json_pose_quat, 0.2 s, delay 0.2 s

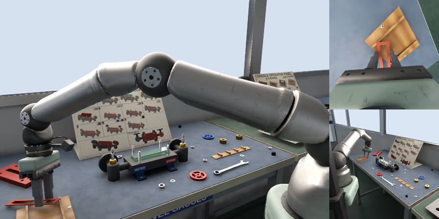R 719 -52 873, -9 19 -98, -1 98 19, 33. Camera 321 472 1262, 12 -96 -24, -99 -12 0
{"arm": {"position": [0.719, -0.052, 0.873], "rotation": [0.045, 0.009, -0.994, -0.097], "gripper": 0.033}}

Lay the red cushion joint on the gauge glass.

{"arm": {"position": [0.711, -0.059, 0.941], "rotation": [0.045, 0.017, -0.995, -0.092], "gripper": 0.024}}
